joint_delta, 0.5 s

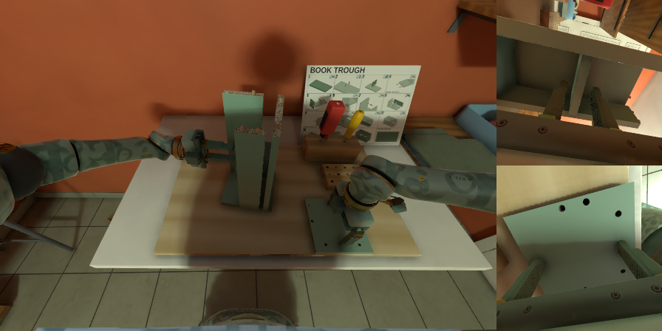R joints 78 60 -98 123 -139 90 -49, 369 -253 48, 0 0 -100, -100 1 0, 110. L joints 81 34 -108 69 -9 76 125, 510 52 179, -15 -99 1, -1 1 100, 35. Torso joints 326. Base. Head 0 50. Camera 146 1 558, 64 0 -77, 0 -100 0

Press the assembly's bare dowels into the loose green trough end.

R534436440502495472374501 L503500500501501498503500 T498 B500500500
